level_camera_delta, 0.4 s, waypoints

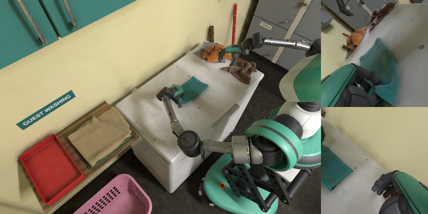R 365 905 938, -13 99 -6, -83 -8 56, 55, tips 15 12 124, 21 82 125, 4 82 125, -13 82 121, -28 84 109. L 68 1038 773, 2 98 20, -69 16 -70, 0, tips 19 -46 121, 31 -57 125, 4 -58 125, -13 -53 122, -28 -55 109. Base. Camera 1906, -3 83 56, 100 4 0

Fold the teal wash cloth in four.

R500500500500500500499t500500500i500500500m500500500r500500500l500499500 L507480507496499504500t503468480i489519492m501513494r500500500l500500500 B500500500
